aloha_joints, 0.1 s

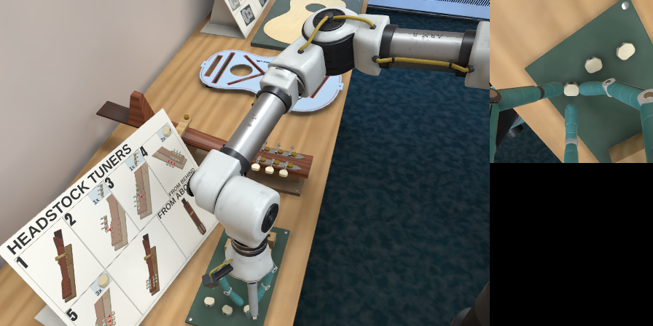R joints 84 11 -106 89 -97 73 -41, 430 91 877, 0 0 -100, 52 -85 0, 21, tips 0 -17 200, 14 9 199, -15 8 199. Torso joints 442. Base. Camera 274 485 1668, 28 -67 -69, -92 -38 0
[1.464, 0.195, -1.854, 1.560, -1.688, 1.267, -0.720, 0.12, 0.000, -0.017, 0.200, 0.014, 0.009, 0.199, -0.015, 0.008, 0.199, 0.442, 0.000, 0.000, 0.000]

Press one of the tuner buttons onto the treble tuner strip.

[1.437, 0.187, -1.869, 1.536, -1.711, 1.244, -0.725, 0.12, 0.000, -0.017, 0.200, 0.014, 0.009, 0.199, -0.014, 0.008, 0.199, 0.442, 0.000, 0.000, 0.000]
